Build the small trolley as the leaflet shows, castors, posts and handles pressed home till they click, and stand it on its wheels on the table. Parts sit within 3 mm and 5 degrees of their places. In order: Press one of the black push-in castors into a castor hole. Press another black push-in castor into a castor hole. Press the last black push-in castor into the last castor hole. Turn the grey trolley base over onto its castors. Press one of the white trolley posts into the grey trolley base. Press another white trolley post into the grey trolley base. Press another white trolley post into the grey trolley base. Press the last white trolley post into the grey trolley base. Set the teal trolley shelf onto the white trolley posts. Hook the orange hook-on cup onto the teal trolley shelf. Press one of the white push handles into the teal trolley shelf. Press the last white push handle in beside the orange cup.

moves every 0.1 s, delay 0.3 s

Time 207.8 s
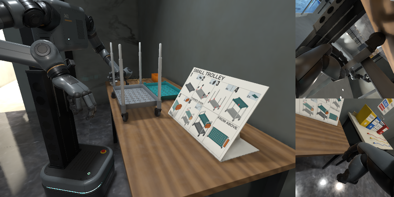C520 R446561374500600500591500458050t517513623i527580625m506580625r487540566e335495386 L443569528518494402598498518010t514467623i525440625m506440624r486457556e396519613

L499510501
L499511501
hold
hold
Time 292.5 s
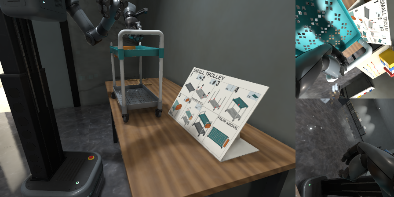C520 R471481409470594516431490429026t517526623i525568624m506568624r487541567e428399390 L493492447528503404500400496000t517450617i524444623m506447621r486458557e410499541

Li500502501m500501503
Lt500512502i501493501m500491501
Lt500517501i501486500m500484500
Lt500516501
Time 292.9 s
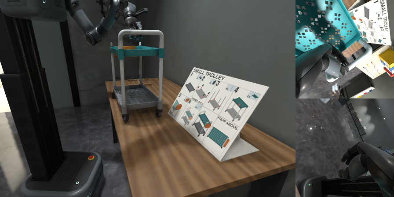C520 R471481409470594516431490429026t517526623i525568624m506568624r487541567e428399390 L493492447528503404500400496000t517458622i524443624m506446624r487460566e410499541

Lt500509500m500491500
Lm500497500
hold
hold
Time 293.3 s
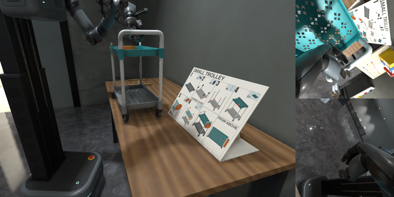C520 R471481408470594516431490429026t517526623i525568624m506568624r487541567e428399390 L493492447528503404500400496026t517474624i526431625m506431625r487460567e410499541

hold
L501500498
L501501495
L502501492
L502502491e505497497
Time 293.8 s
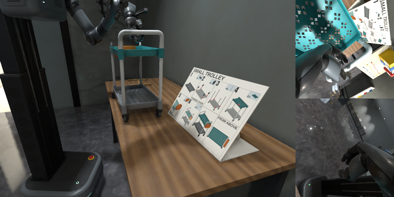C520 R471481409470594516431490429026t517526623i525568624m506568624r487541567e428399390 L493492447528503404500400496030t517476624i526430625m506430625r487460567e410499541

L502502491
L502501492
L502501494
hold
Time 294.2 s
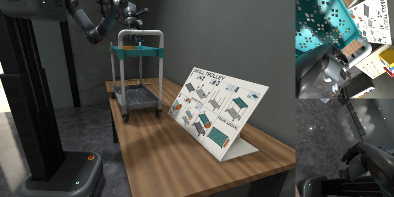C520 R471481409470594516431490429026t517526623i525568624m506568624r487541567e428399390 L494493444528503404500400496030t517476624i526430625m506430625r487460567e411498539

L499500499
Lt500496500i500503500m500503500
Lt500494500i500505500m500505500
Li500505500m500505500
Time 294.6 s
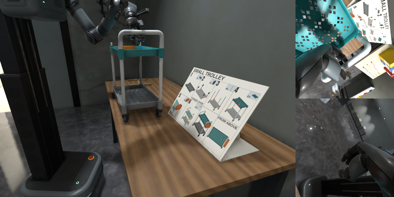C520 R471481409470594516431490429026t517526623i525568624m506568624r487541567e428399390 L495493442528503404500400496030t517476624i526430625m506430625r487460567e412497538

Lt500495500i500505500m500505500
Lt500496500i500505500m500505500
Lt500496500i499505500m500505500
L500499500t500496500i500500499m500500499
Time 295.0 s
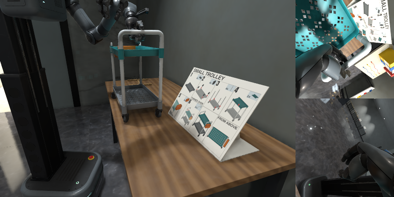C520 R471481409470594516431490429026t517526623i525568624m506568624r487541567e428399390 L495493441528503404500400496019t517471624i525435625m506435625r487460567e412498538

Lt500499500i500502500m500502500
Lt501487496i499509498m500508497r500500499
Lt503475490i499517495m500515494r500500497
Lt504466483i498521491m500519490
Lr500500497
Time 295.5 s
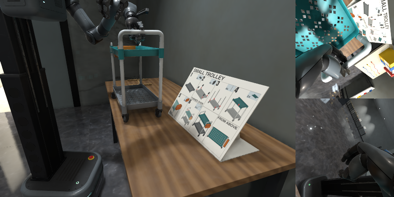C520 R471481409470594516431490429026t517526623i525568624m506568624r487541567e428399390 L495493441528503404500400496014t517467624i525436625m506436625r487460567e412498538

Lm500518491r500500497
Lt505468484r500500497
Lr500500497
Lr500500497
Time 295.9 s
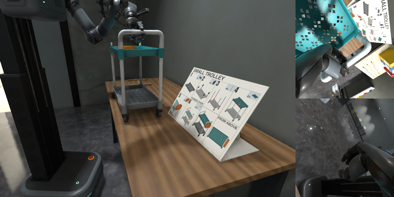C520 R471482408470594516431490429026t517526623i525568624m506568624r487541567e428399390 L495493441528503404500400496007t516463623i525440624m506439624r487459563e412497537

hold
Lr500499498
L499503502
L499505502
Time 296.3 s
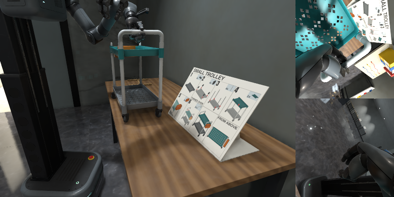C520 R471482408470594516431490429026t517526623i525568624m506568624r487541567e428399390 L495493441528503404500400496007t517463623i525440624m506439624r487459559e412497537

L499508502r500499499
L499510502
L499512502
L499513503t506466483i499516494m500515493r500499499
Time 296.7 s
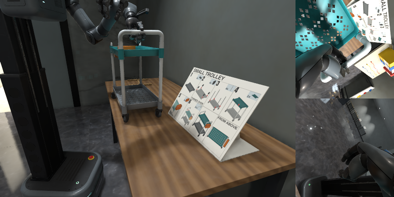C520 R471481408470594516431490429026t517526623i525568624m506568624r487541567e428399390 L495493441528503404499400497007t516464623i525441624m506440624r487458558e412498537

L499513503
hold
hold
hold
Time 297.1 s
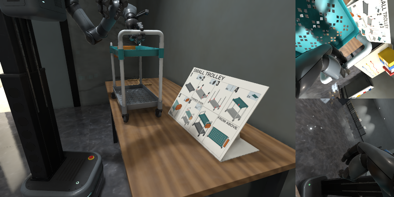C520 R470481409470594516431490429026t517526623i525568624m506568624r487541567e428399390 L495494441528502404498400498007t517467623i524443623m506443623r486457557e411498537

hold
L499507503
L499503503
L500500502t505463482i499515493m500513492
L500497502
L499493502t505465484m500515492
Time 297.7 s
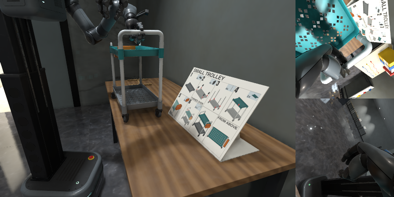C520 R471481409470594516431490429026t517526623i525568624m506568624r487541567e428399390 L495494441528502404499400497007t517467623i524444624m506443624r486457556e411498537

L499491502
L499493502t505470486i498519492m500517491
Lt504480490i498519492m500509495
Lt503480490i498520491m500509495
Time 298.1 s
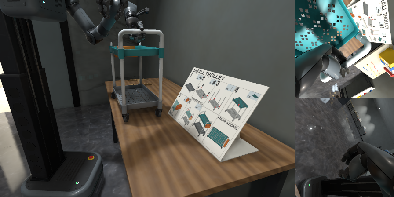C520 R471482408470594516431490429026t517526623i525568624m506568624r487541567e428399390 L495493441528504404500400496005t516463622i525441624m506441624r486457556e412498537

hold
Lt503484493i499515494m500507497
Lt501494498i500505499m500502499
Lt500500499i500499500m500499500
Lt500501500i500499500m500498500
Lt500501499i500499499m500498499
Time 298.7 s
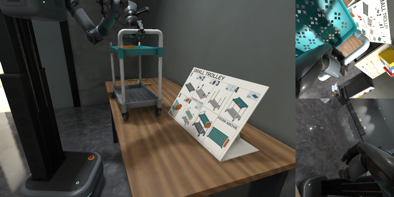C520 R471481408470594516431490429026t517526623i525568624m506568624r487541567e428399390 L495492441528503404500400497000t517455620i524444623m506449621r486457556e412497537

Lt500502500i500499499m500498499
Lt500507501i500496500m500493500r500501502
Lt499515503i501489501m500485502r500501505
Lt499515503i501488501m500483503r500501505
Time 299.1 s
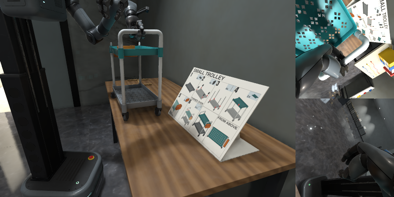C520 R471481408470594516431490429026t517526623i525568624m506568624r487541567e428399390 L495491441528503404500400497000t517456620i525440624m506446621r486457556e412497537

Lt500512502i501493500m500490502r500501505
Lt500507501i500499500m500498501r500501505
Li500502500r500501504
Lr500501503
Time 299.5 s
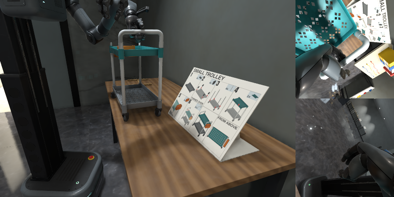C520 R471481409470594516431490429026t517526623i525568624m506568624r487541567e428399390 L495491441528503404500400497025t517471623i526429625m506430624r487458561e413497537

L499501503
L498502507t500501500
L498502509
L499501508
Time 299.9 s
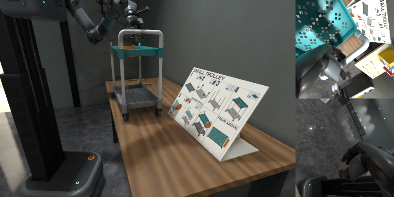C520 R471482408470594516431490429026t517526623i525568624m506568624r487541567e428399390 L495491442528503404500400496029t517476623i526430624m506430624r487460566e413497537

L499501505
hold
hold
Lt500498500i500502500m500502500
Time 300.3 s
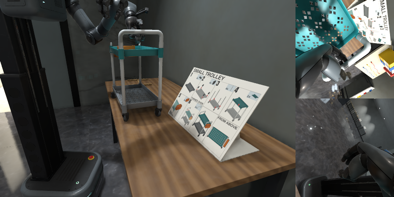C520 R471481409470594516431490429026t517526623i525568624m506568624r487541567e428399390 L494492445528503404500400497030t516476623i526430624m506430624r487460566e411498539

Lt500496500i500504500m500504500
Li500504500m500504500
Lt500496500i500504500m500504500
Lt500497500i500504500m500504500
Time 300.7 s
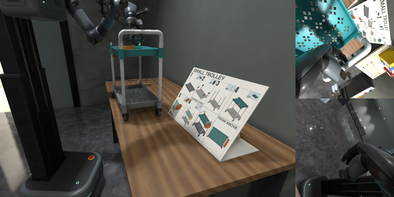C520 R471481408470594516431490429026t517526623i525568624m506568624r487541567e428399390 L494492445528503404500400496028t517475623i526431624m506431624r487460566e411498539

Lt500497500i500504500m500505500
Lt500497500i500505500m500505500
Lt500497500i500505500m500500501
Lt500499500i500501500m500501500
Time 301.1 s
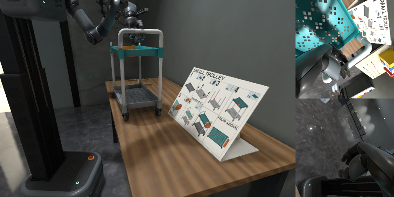C520 R471481409470594516431490429026t517526623i525568624m506568624r487541567e428399390 L494492445528503404500400496018t517471623i525436625m506436624r487460566e411498539

Lt502486496i500506498m500507497r500500499
Lt503473490i499512495m500514493r500500497
Lt505465484i499517493m500517491
Lr500500497
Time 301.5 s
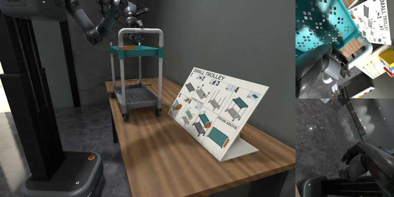C520 R471481409470594516431490429026t517526623i525568624m506568624r487541567e428399390 L494492445528503404500400496016t516470624i525438625m506438625r487460566e411498539

Li499518493m500518492r500500497
hold
Lr500500497
hold
L500499500m500518491r500499497
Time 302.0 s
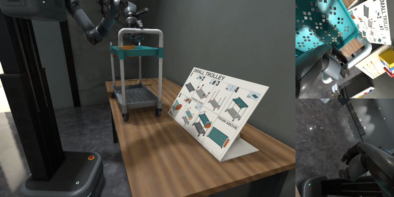C520 R471481409470594516431490429026t517526623i525568624m506568624r487541567e428399390 L494492445528503404500400496012t517467623i525439624m506439624r487460562e411498539

L500495500
L500491500
L500490500r500499499
L500490500
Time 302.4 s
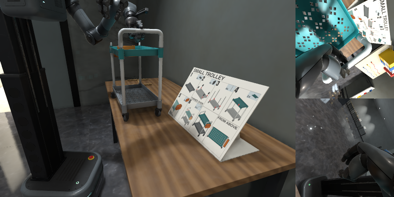C520 R471481409470594516431490429026t517526623i525568624m506568624r487541567e428399390 L494492445528503404500400496012t517467623i525439624m506439625r487460559e411498539

L500489500
L500490500
L500494500
hold
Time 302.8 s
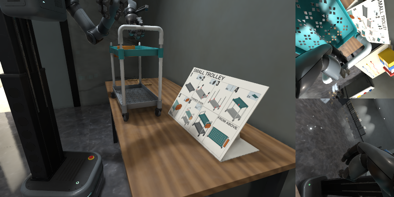C520 R471481409470594516431490429026t517526623i525568624m506568624r487541567e428399390 L494488445528503404500400496012t517467623i525439624m506439625r487458557e412497539

hold
hold
L499503500501500499500
L499505500502501498500
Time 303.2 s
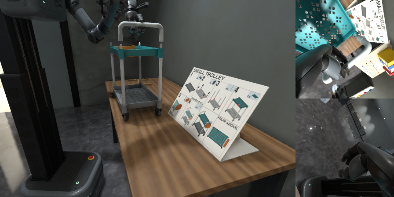C520 R471481409470594516431490429026t517526623i525568624m506568624r487541567e428399390 L494486445528503404500400496012t517467623i525439624m506439625r487458557e413497539

L499506500
L499505500
L500505500e500500503
L500504500
L500504500
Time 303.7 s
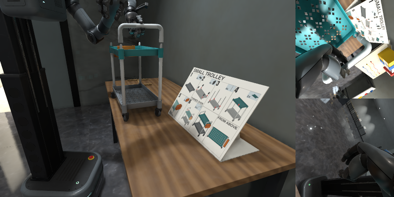C520 R471481409470594516431490429026t517526623i525568624m506568624r487541567e428399390 L494487445527505404498400495012t517467623i525439624m506439625r487458557e413497539

L499504500
L499503500
hold
hold
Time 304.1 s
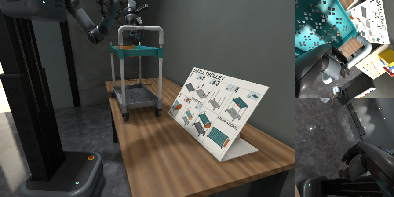C520 R471481409470594516431490429026t517526623i525568624m506568624r487541567e428399390 L494489445527505404498400495012t517467623i525439624m506439625r487458557e412497540

hold
L500502500
L500506500500500501500
L500508501
L500507501501500500500
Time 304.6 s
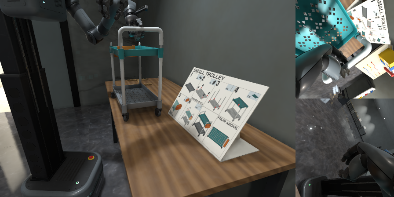C520 R471481409470594516431490429026t517526623i525568624m506568624r487541567e428399390 L494490445527505404498400495012t517467623i525439624m506439625r487458557e412497540

L500507500501500500500
L500507500
L499509501
L500510501
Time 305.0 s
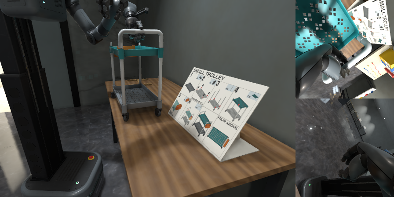C520 R471481409470594516431490429026t517526623i525568624m506568624r487541567e428399390 L494493445527505404499400494012t517467623i525439624m506439625r487458557e411498540

L500510501
Lt505464484i499514494m500514492r500499499
hold
hold
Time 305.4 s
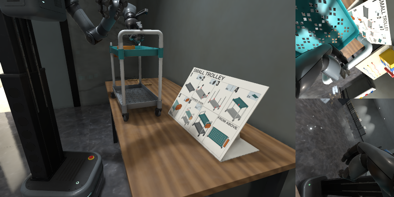C520 R470481409470594516431490429026t517526623i525568624m506568624r487541567e428399390 L494494445527504404498400495012t516470623i525442624m506442624r487458557e411498540

L500510502501500503500
L500511502500500504500
L500511502500500505500
L500511502501500505500
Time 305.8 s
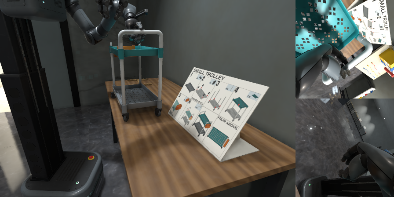C520 R470481409470594516431490429026t517526623i525568624m506568624r487541567e428399390 L494494445528504404498400495012t516471623i524442624m506442624r486457556e411498540

hold
hold
L500507502
L500503502502500500500
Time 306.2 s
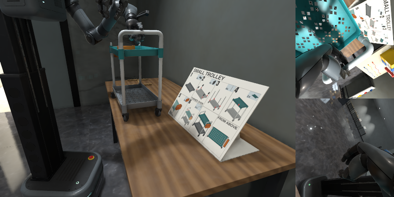C520 R470481409470594516431490429026t517526623i525568624m506568624r487541567e428399390 L494495445527503404502400497012t516471623i524443623m506443624r486457556e411498539

L500500502502500499500
L499497501502500499500i499515494m500515492
L499493501502500499500
L500491501501500498500
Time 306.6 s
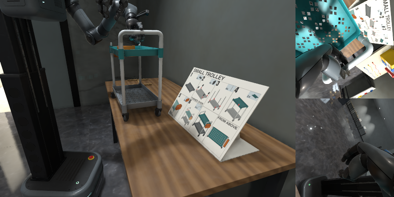C520 R471482408470594516431490429026t517526623i525568624m506568624r487541567e428399390 L494494445528504404501400496012t516470623i525442624m506442624r486457556e411498539

L500492501t505467485i499518492m500518490
hold
hold
hold
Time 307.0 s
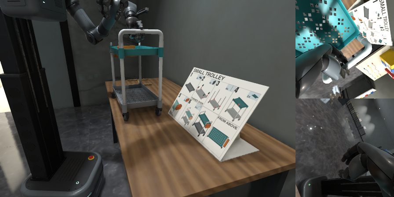C520 R471482409470594516431490429026t517526623i525568624m506568624r487541567e428399390 L494493445528506404499400494012t516468623i525440625m506439624r486457556e411498540

hold
hold
hold
hold
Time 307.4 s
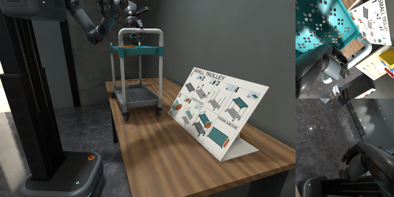C520 R471481409470594516431490429026t517526623i525568624m506568624r487541567e428399390 L494492445528505404499400494012t516468623i525439624m506439624r486457556e412498540

L499502499
L499506499t503475491i499515494m500515493
L499506500t501491498i500505499m500505498
Lt500500499i500499500m500499500
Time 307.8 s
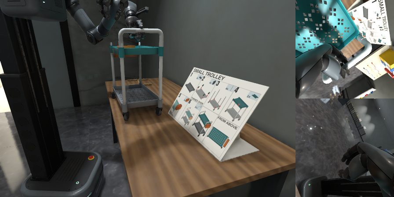C520 R471481409470594516431490429026t517526623i525568624m506568624r487541567e428399390 L494492445528505404499400494012t516468623i525439624m506439624r486457556e412498540

Lt500500499i500498500
Lt500501500i500498500m500498500
Lt500501500i500499500
Lt500505500i500496499m500495499r500501502
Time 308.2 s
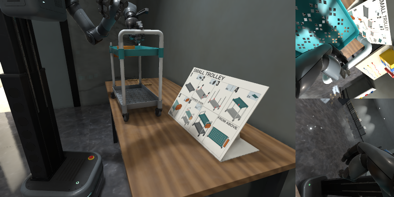C520 R471482408470594516431490429026t517526623i525568624m506568624r487541567e428399390 L494493444528505404499400495014t516469623i525438625m506438625r486457556e411498539

Lt500507500i501492499m500492499r500501505
Li501493500r500501505
Li500496500m500497500r500501505
L499500502t500502500i500498500m500498500r500501505
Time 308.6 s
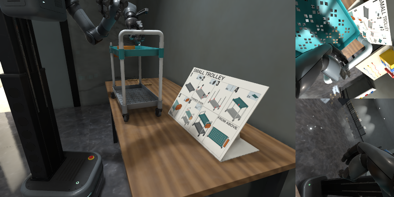C520 R471481409470594516431490429026t517526623i525568624m506568624r487541567e428399390 L494494445528505404499400494022t516473623i525434624m506434624r487458557e411498540

L496499514i500499500r500501505
L492498527t501502500i500499500m500498500e490503520
L486498532501501499500
L481500530501503497500
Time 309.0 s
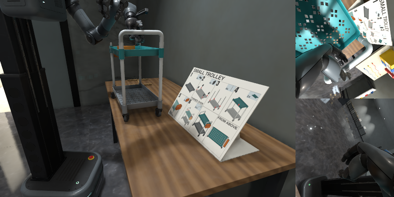C520 R471482408470594516431490429026t517526623i525568624m506568624r487541567e428399390 L494494446528505404499400494033t516478623i526428624m506428624r487459564e411498540

L469504516502508493500
L458508503503512490500
L459506505504514488500
L467502516504515488500
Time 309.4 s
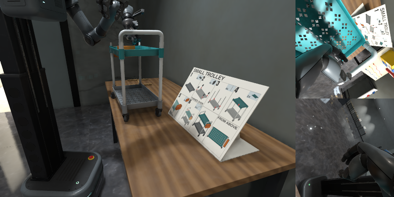C520 R471481409470594516431490429026t517526623i525568624m506568624r487541567e428399390 L487494459525506403496400493035t517479623i526428624m506427624r487459567e404500549

L478496532504515488500
L487492546504514488500
L493489552504514488500
L494488553504515488500
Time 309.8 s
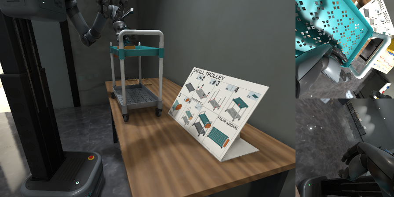C520 R471481408470594516431490429026t517526623i525568624m506568624r487541567e428399390 L470496463506509401477403490036t517479623i526427624m506427624r487459567e394501559

L494488553504515488500
L493487553504515487500
L493487553504515487500
L494487554504514488500
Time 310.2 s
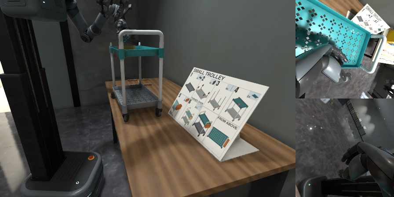C520 R471481409470594516431490429026t517526623i525568624m506568624r487541567e428399390 L466492485487515402458410491036t517479623i526427624m506427624r487459567e387495574

L494488554504514488500
L494487554504515488500
L494487553504514488500
L493487553504514488500
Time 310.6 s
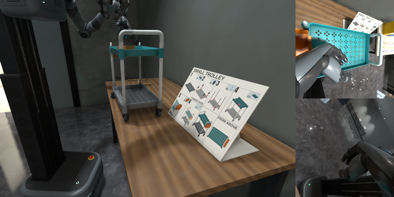C520 R471481409470594516431490429026t517526623i525568624m506568624r487541567e428399390 L462487508471525408440420497036t517479623i526427624m506427624r487459567e380488584

L493487553504515488500
L493487553504515488500
L493488553504514488500e498486510
L493487553504514488500e495478515
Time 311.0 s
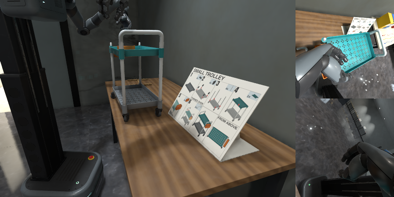C520 R471481409470594516431490429026t517526623i525568624m506568624r487541567e428399390 L458482531458537417427432506036t517479623i526427624m506427624r487459567e376482590

L492487553504515488500e493467520
L491487553504515488500e492463520
L492489549504514488500e494466516
L494493545504514488500e496472511
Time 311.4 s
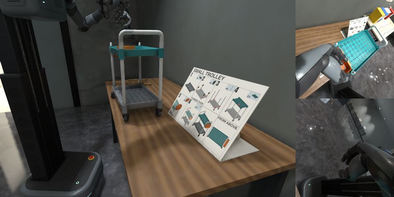C520 R471481409470594516431490429026t517526623i525568624m506568624r487541567e428399390 L455477554450551430418446519036t517479623i526427624m506427624r487459567e374475595

L495500540504514488500e498477508
L496506534504514488500e499485505
L498514527505515488500e501497501
L500522520505515488500e503504499
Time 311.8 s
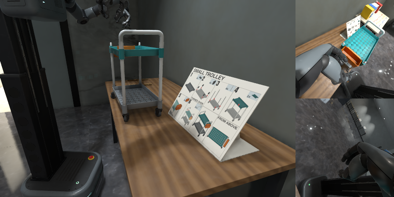C520 R471481409470594516431490429026t517526623i525568624m506568624r487541567e428399390 L451474576447564444415460534036t517479623i526427624m506427624r487459567e370461602

L502532511504514488500
L504539502504514488500
L506546494505513489500
L508550488505512489500
